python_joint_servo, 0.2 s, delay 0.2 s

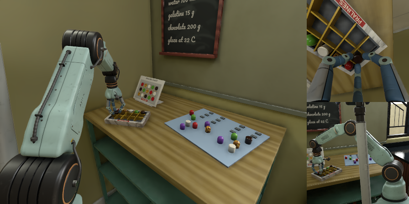R joints -47 35 76 -8 62 -82, 392 427 49, 1 0 -100, -67 74 0, 27, tips 0 -22 147, 19 11 147, -19 10 147. Torso joints 232. Base. Camera -34 -344 454, 64 67 -39, 71 -70 -3
arm.servo_j([-0.820, 0.614, 1.326, -0.141, 1.082, -1.431])
arm.gripper.move(0.027)
arm.move_thumb(0.000, -0.022, 0.147)
arm.move_index(0.019, 0.011, 0.147)
arm.move_middle(-0.019, 0.010, 0.147)
torso.move(0.232)
base.move(0.000, 0.000, 0.000)

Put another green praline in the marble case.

arm.servo_j([-0.806, 0.571, 1.323, -0.136, 1.126, -1.454])
arm.gripper.move(0.039)
arm.move_thumb(0.000, -0.028, 0.147)
arm.move_index(0.024, 0.014, 0.147)
arm.move_middle(-0.024, 0.013, 0.147)
